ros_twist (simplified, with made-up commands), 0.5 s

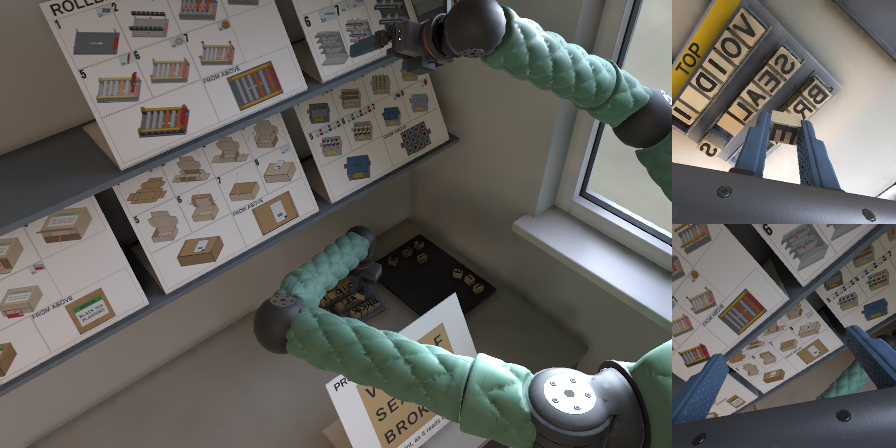R 589 441 945, 69 52 -51, 29 -84 -46, 110. L 806 460 86, 0 0 -100, -59 -81 0, 25. Base. Camera -372 643 1442, 74 -8 -67, -15 -99 -5

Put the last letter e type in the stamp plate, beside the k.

right_twist: {linear: {x: 0.000, y: -0.001, z: 0.000}, angular: {x: 0.00, y: 0.00, z: 0.00}}
right_gripper: {position: 0.110}
left_twist: {linear: {x: -0.069, y: 0.084, z: -0.028}, angular: {x: 0.00, y: 0.00, z: -0.88}}
left_gripper: {position: 0.000}
cmd_vel: {linear: {x: 0.000, y: 0.000}, angular: {z: 0.000}}
